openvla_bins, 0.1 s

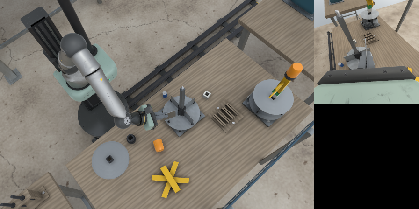R 36 52 1258, 81 -7 58, 34 86 -38, 1. Base. Camera 2178, -7 -39 -92

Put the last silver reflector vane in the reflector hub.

133 125 145 127 124 118 0 128 128 128
